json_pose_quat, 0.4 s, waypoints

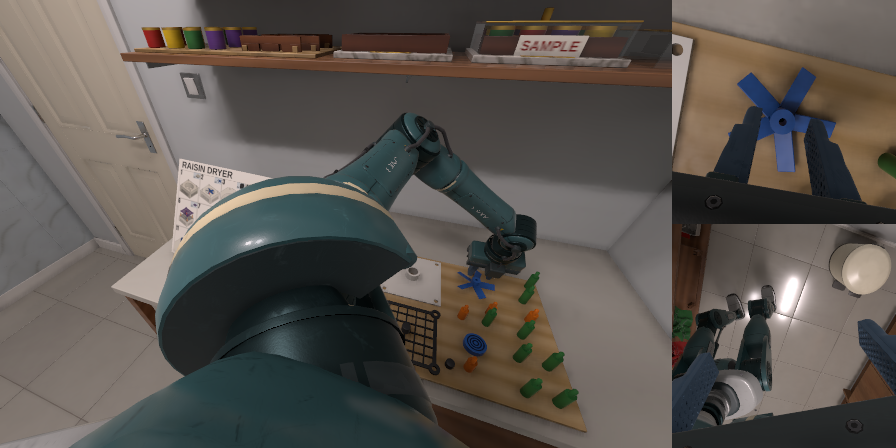R 284 -305 478, 0 0 -100, 0 -100 0, 110. L 530 447 60, 18 29 -94, 86 -51 1, 35. Base. Head 77 38. Camera 49 84 587, 18 77 -62, 97 -22 0
{"right": {"position": [0.284, -0.305, 0.478], "rotation": [0.000, -1.000, 0.001, 0.000], "gripper": 0.110}, "left": {"position": [0.530, 0.447, 0.060], "rotation": [0.082, -0.856, -0.486, -0.153], "gripper": 0.035}, "base": [0.000, 0.000, 0.000], "head": [1.346, 0.664]}

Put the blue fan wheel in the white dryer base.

{"right": {"position": [0.284, -0.304, 0.478]}, "left": {"position": [0.530, 0.449, 0.036], "rotation": [0.082, -0.857, -0.486, -0.153]}, "head": [1.344, 0.664]}
